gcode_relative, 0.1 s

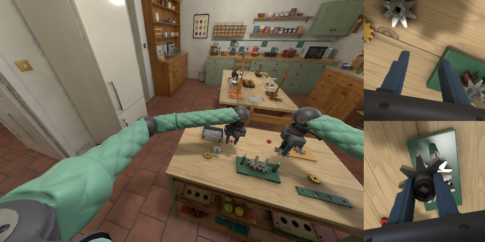R 736 -352 988, 0 0 -100, -100 -2 0, 25. L 770 -99 933, 0 0 -100, 20 -98 0, 40. Base. Camera 148 24 1499, 77 25 -58, 31 -95 -1

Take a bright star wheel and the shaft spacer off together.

T1 G91 G1 X8.1 Y-19.2 Z-8.3 A0.0 B0.0 C0.0 S0.6
T2 G91 G1 X-7.9 Y-20.1 Z7.2
M100 (base) 0.0 0.1 0.0
